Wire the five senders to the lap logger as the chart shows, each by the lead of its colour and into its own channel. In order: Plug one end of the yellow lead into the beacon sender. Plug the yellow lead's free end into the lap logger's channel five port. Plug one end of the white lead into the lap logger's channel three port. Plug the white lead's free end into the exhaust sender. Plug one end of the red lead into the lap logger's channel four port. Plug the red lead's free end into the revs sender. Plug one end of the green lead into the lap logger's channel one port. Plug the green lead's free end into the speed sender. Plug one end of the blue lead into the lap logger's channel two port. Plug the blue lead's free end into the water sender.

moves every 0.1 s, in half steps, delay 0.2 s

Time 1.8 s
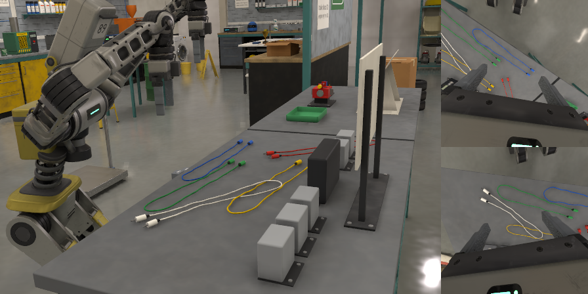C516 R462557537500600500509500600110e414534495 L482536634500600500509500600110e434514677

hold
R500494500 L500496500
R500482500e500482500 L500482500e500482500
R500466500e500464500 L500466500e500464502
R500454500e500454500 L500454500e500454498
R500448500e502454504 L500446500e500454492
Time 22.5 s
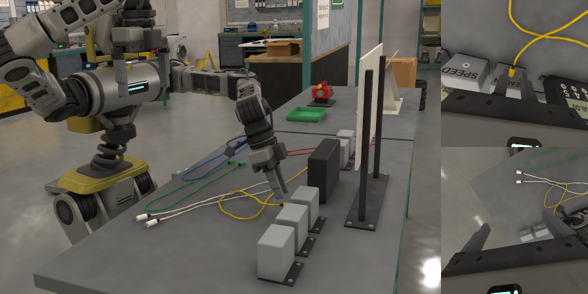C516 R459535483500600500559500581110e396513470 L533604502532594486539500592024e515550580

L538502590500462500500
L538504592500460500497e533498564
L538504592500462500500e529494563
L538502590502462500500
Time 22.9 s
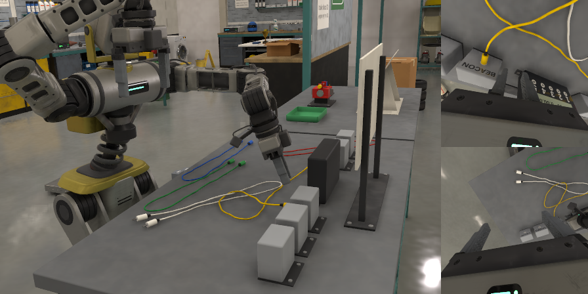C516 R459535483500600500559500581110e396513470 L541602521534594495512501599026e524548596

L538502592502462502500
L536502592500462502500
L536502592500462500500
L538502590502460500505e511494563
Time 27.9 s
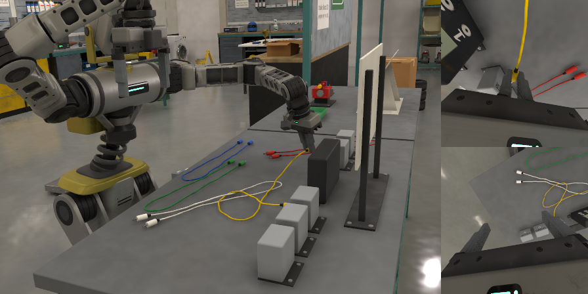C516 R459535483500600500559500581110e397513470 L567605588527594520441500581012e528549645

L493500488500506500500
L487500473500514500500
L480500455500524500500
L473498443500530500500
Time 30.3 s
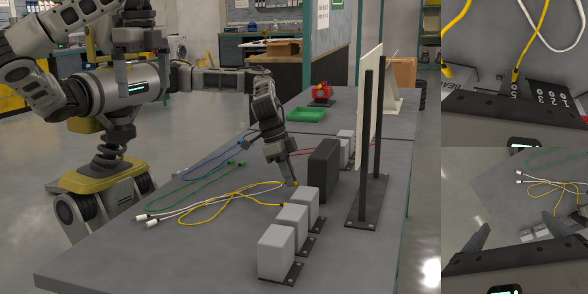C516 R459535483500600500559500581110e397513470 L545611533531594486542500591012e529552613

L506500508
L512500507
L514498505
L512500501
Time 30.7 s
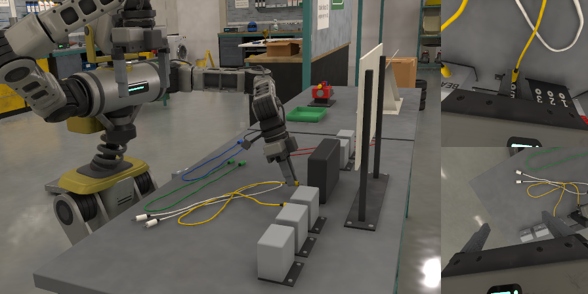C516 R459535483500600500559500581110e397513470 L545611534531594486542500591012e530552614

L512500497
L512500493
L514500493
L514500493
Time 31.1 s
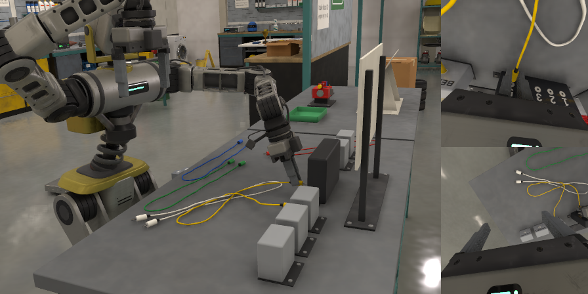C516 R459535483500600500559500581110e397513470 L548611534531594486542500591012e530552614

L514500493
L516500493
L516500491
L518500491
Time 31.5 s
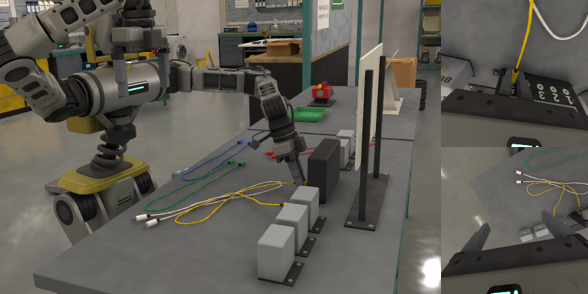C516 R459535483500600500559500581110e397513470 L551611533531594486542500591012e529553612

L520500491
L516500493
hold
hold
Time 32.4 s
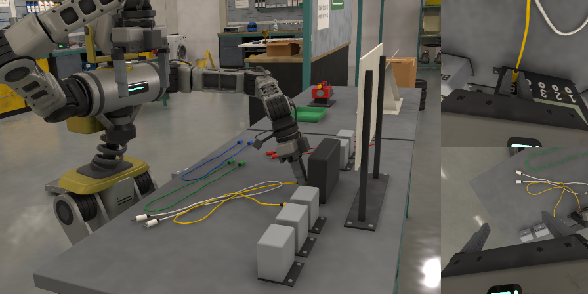C516 R459535483500600500559500581110e397513470 L552611532530594486542500591012e529553611

hold
L496500502500500500515
L496500502500500500512
hold
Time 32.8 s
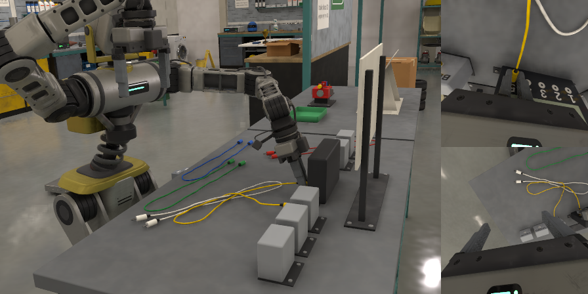C516 R460535483500600500559500581110e397513470 L552611532531594485542500591012e529553612

L500500500
hold
hold
L492482504
L482464507500502500500
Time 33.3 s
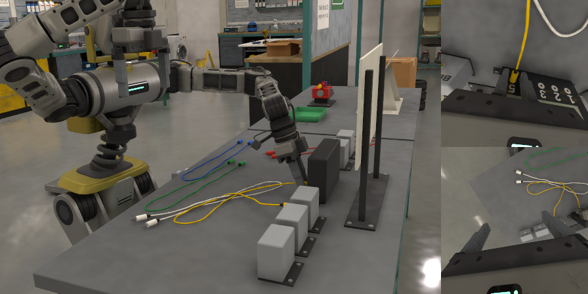C516 R459535483500600500559500581110e397513470 L552611533531594485542500591024e529553612

L472456505500508500500
L462458502502514502500
L450474494502524502500e502480506
L445492484500532500500
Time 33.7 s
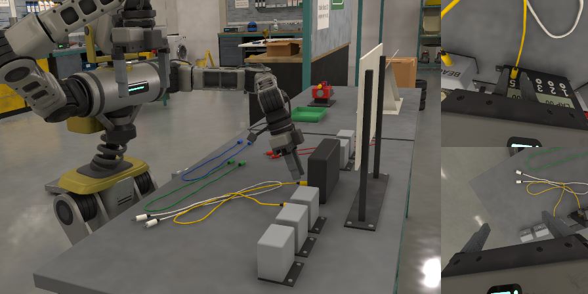C516 R459535483500600500559500581110e397513470 L548605533531594484544500590024e530550614

L441502481500538500500
L441502481500538500504
L441502481500538500500
L441502479500538500497
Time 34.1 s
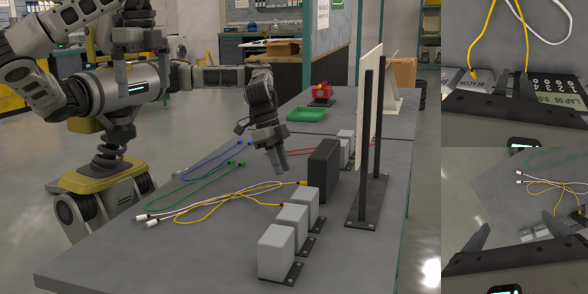C516 R459535483500600500559500581110e397513470 L537602531527594479563500578024e530548614

L441500481500538500500
L441500483500538502500
L439502483500538502500
L439502481500538500500
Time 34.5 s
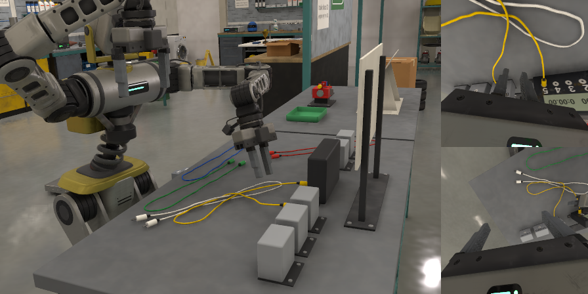C516 R459535483500600500559500581110e397513470 L524602527520594472583500556025e529549613

L441500481500538500500e497496484
L441500483500538500505
L441502483500538500500
L439502483500538500500
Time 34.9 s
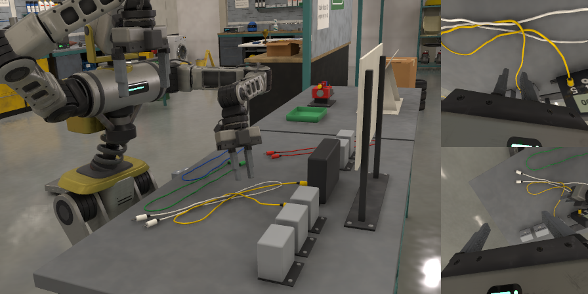C516 R459535483500600500559500581110e397513470 L510602523510594467595500530025e529549609

L441500483500538500497
L441500485500538500500
L441502485500538502500
L439502483500538502500
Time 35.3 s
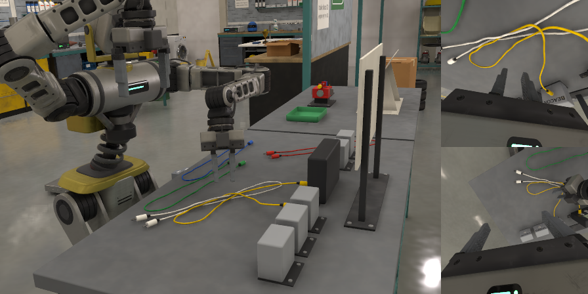C516 R459535483500600500559500581110e396513470 L497602519501594466600500502027e527550604

L441500483500538500500
L441500485500538500500
L441500485500538500505e485498467
L441500485500538500500
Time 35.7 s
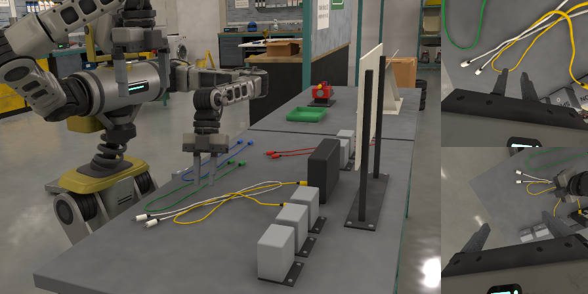C516 R459535483500600500559500581110e396513470 L484602516491594467596500473027e525551597

L441500485500538500497
L441500485500538500500
L441502487500538500500
L441502485500536500500
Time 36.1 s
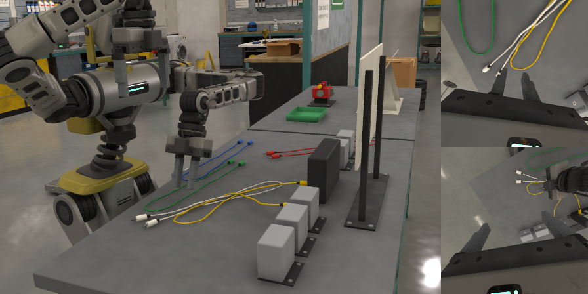C516 R459535483500600500559500581110e397513470 L471602513482594471584500446029e521551589

L441500485500536502500
L442500487500538502500
L444504488498538500504
L446510488498534500500
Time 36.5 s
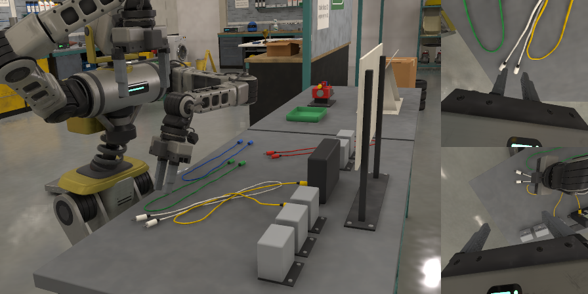C516 R459535483500600500559500581110e397513470 L456603509473594479563501422029e513553578

L460520492500524500497
L476526495500516500500
L490518498
hold
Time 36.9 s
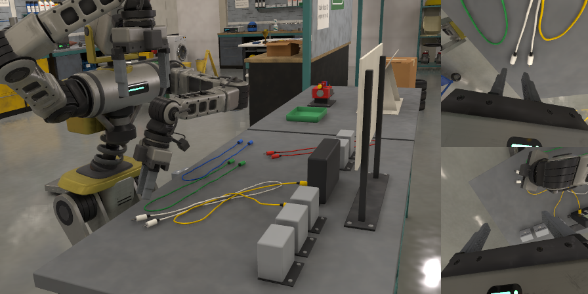C516 R459535483500600500559500581110e397513470 L447605507469594485545500411030e508555573

hold
hold
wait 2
L500522504e502500502
L500544506500502500500e500512502
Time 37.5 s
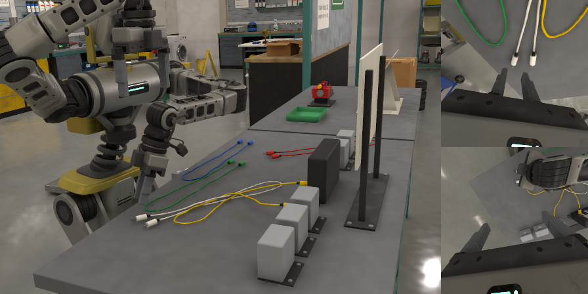C516 R459535483500600500559500581110e397513470 L446607507469594485542500409030e507557572

L502554506e498528504
L502550502
L500532500
hold
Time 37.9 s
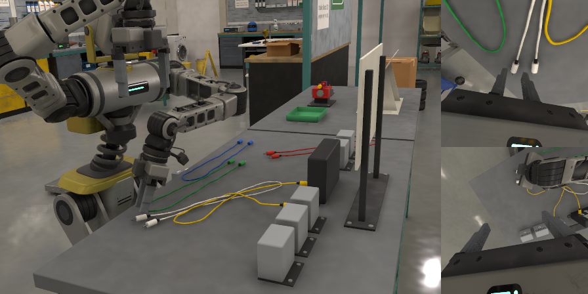C516 R459535483500600500559500581110e397513470 L446615508469594486542500409030e507560573

L500502500
L500500500500500500470
hold
L500500500
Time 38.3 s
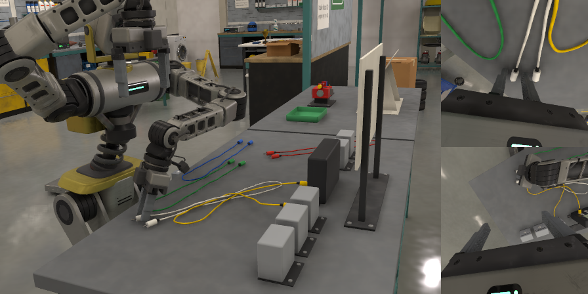C516 R459535483500600500559500581110e396513470 L446619508469594486542500409030e506562573

hold
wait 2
L500486500500496500500
L502472500500490500500
L506456500500482500500
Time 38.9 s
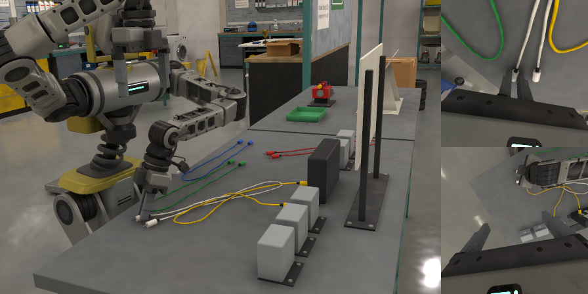C516 R459535483500600500559500581110e396513470 L446619508469594486542500409012e506562573

L510450502500476500500
L518454505500474500500
L526466509502474500500
L526476507502478500500
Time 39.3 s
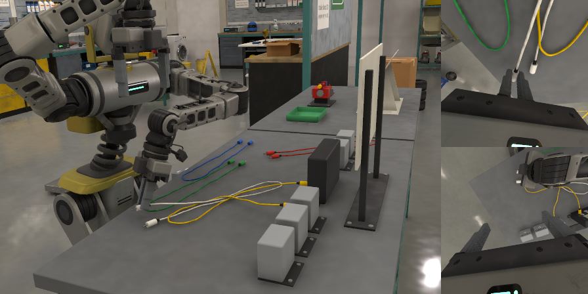C516 R459535483500600500559500581110e396513470 L447609508471594481555500416012e509556575

L518486507500484500500
L510492504
hold
hold
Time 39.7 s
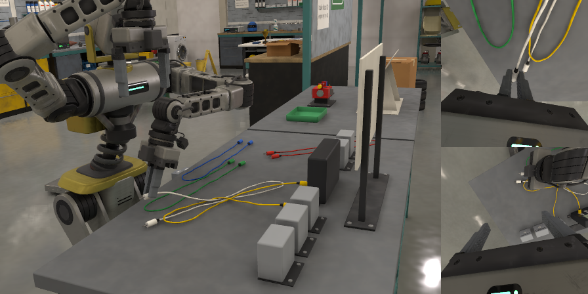C516 R459535483500600500559500581110e396513470 L452605510474594477566500425012e512554578

hold
L512500505500492500500e508494508
L528500509500484500500e517488519
L545500516500476500500e528492535
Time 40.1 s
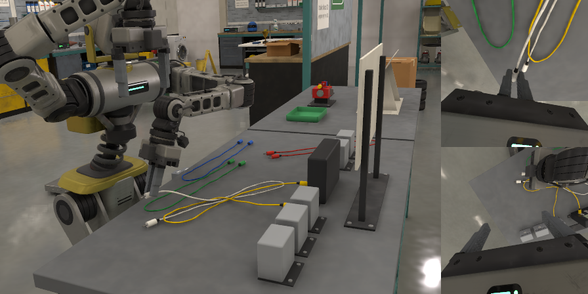C516 R459535483500600500559500581110e396513470 L452605510474594477567500426012e512554578

L557500523500468500500
L563498525500464500500
L567500525502462500500
L569500527502462500500
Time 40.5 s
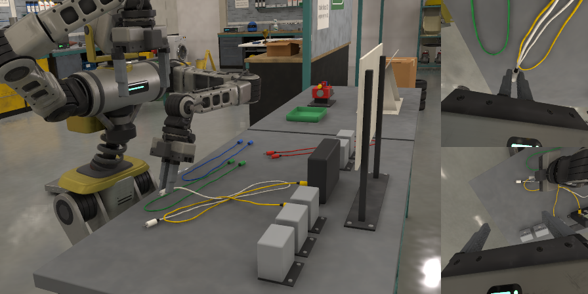C516 R459535483500600500559500581110e396513470 L463604514480594472581500441012e518552585

L569498527500462500500
L567498527500462500500
L567498527500462498500
L569500527500462498500
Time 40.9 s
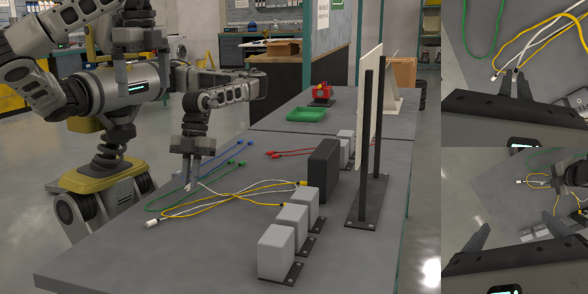C516 R459535483500600500559500581110e396513470 L478604520488594467594500467012e524552596

L569500527502462500500e516488547
L569500527502462500500
L567498527500464500500
L567498529500464500500
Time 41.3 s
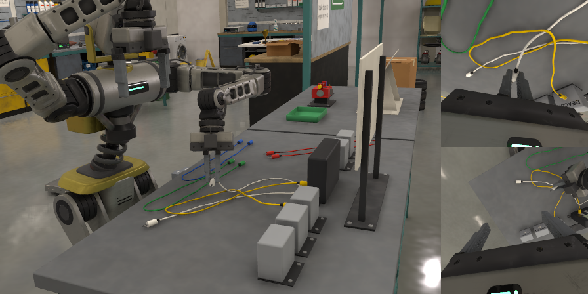C516 R459535483500600500559500581110e396513470 L493604526498594466600500495012e528551606

L569500529500462500500
L569500529500460500500
L569498529500462500500
L567498529500462500500
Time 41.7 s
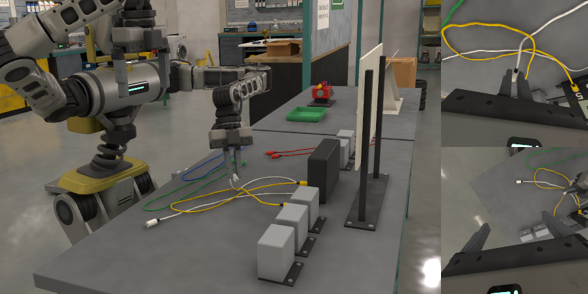C516 R459535483500600500559500581110e397513470 L508604532508594467597500524012e530550616

L567500529500462500500
L569500529502462498500
L569500529502462498500e501492524
L567498529500462500500e501488526
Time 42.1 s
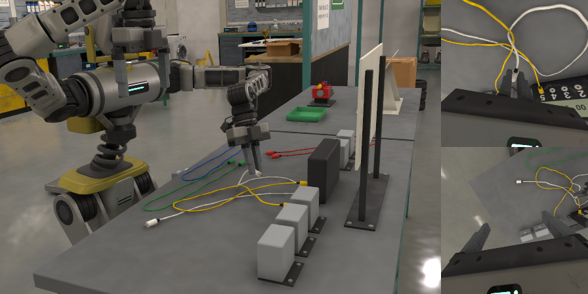C516 R459535483500600500559500581110e397513470 L522603538517594470586500551012e531550624

L567498531500462500500
L567498531500462500500
L567500529500462500500
L561514523500464498500
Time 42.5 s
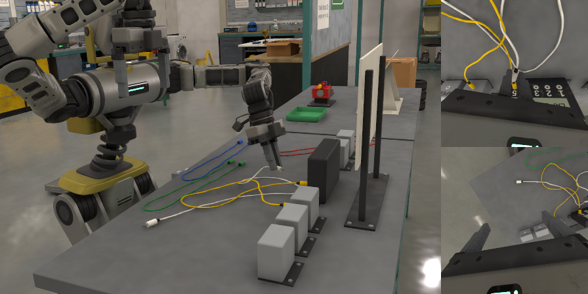C516 R459535483500600500559500581110e397513470 L537603545525594477568500573012e531549629

L553528514500468498500
L536536504500474500500
L522534497500482500500
L508522496
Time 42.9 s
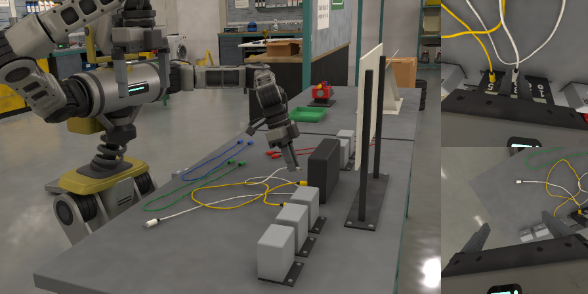C516 R459535483500600500559500581110e397513470 L550608549530594484545500589012e531551630

L502506498
hold
hold
hold
hold
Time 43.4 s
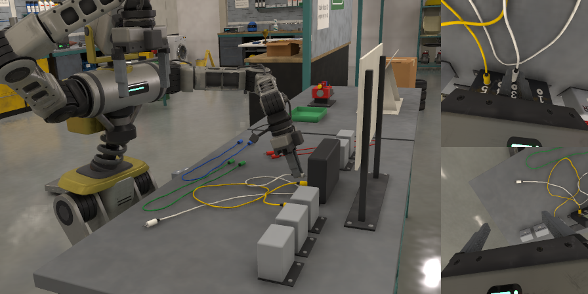C516 R459535483500600500559500581110e397513470 L551611549531594486542500591012e531553628

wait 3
L504500504
L510500508
L512500509
L512502505
L512502501
L514500497
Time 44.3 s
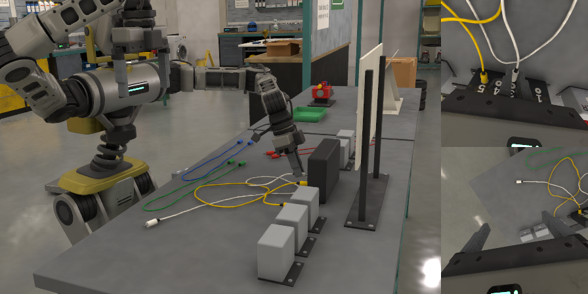C516 R459535483500600500559500581110e397513470 L553611550531594485542500591012e531553630

L514498495
L512500493
L514500493
L514500493
